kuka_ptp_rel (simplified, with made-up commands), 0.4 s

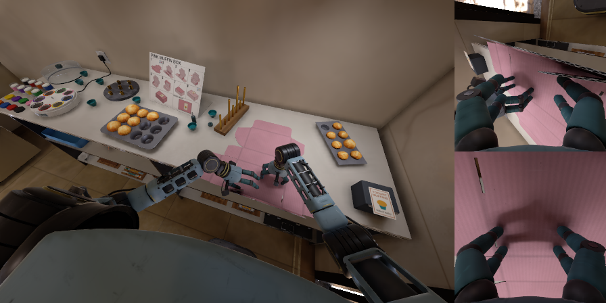R joints 30 7 -41 70 22 -87 -54, 497 -89 17, 6 0 -100, 2 100 0, 82, tips 18 -49 131, 19 49 131, -19 47 131, -19 -47 132. L joints 6 29 -36 107 56 -59 -55, 398 23 80, 16 -67 -72, 1 73 -68, 81, tips 18 49 131, 19 -48 131, -19 -48 131, -19 49 131. Torso joints 883. Base. Head 18 55. Camera 120 23 692, 55 18 -82, 31 -95 0

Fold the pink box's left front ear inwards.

R: PTP_REL {A1 0.04, A2 -0.04, A3 -0.01, A4 -0.08, A5 -0.01, A6 0.02, A7 0.00}
R: GRIP(79.4)
L: PTP_REL {A1 2.76, A2 3.45, A3 3.86, A4 -3.53, A5 8.33, A6 -1.71, A7 -5.80}
L: GRIP(80.3)
